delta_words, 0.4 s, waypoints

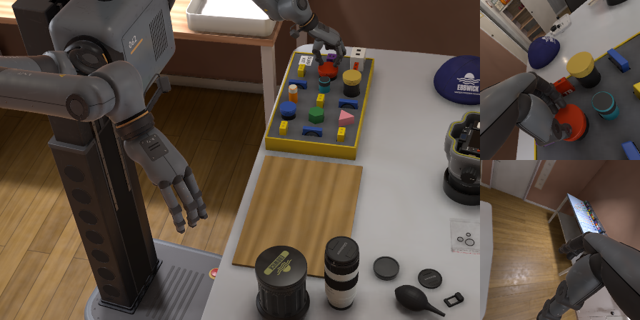R -177 917 882, -1 100 0, 64 1 -77, 96, tips 17 -13 122, 29 106 123, 6 107 125, -18 107 121. L 178 1411 1922, 0 100 0, -100 0 9, 28, tips 17 -26 123, 26 -71 125, 6 -70 125, -13 -40 67. Base. Camera 1517, -5 69 72, 100 7 0

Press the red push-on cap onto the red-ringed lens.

R right 1 away 1 tipaway 0 L right 1 down 1 away 1 tipaway 0 close 1t500501500i500501500m500501499r500500500 B500500500
